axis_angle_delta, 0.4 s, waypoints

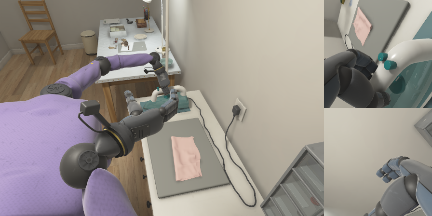R 382 -43 1377, 20 98 -5, 98 -20 -7, 83, tips 17 -11 104, 26 92 107, 7 92 107. L 555 542 949, 42 19 -89, -3 98 19, 21, tips 17 -22 105, 26 -59 107, 7 -59 107. Camera 339 -396 1652, 14 74 -66, 98 -20 -1

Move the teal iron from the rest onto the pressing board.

right position: 0.0 0.0 0.0
left position: 0.0 0.1 0.1; rotation: -0.58 0.19 0.79 0.1; gripper: 0.3; thumb: 0.4 -3.6 -1.7; index: 0.0 2.9 -1.5; middle: 0.0 1.8 -0.7
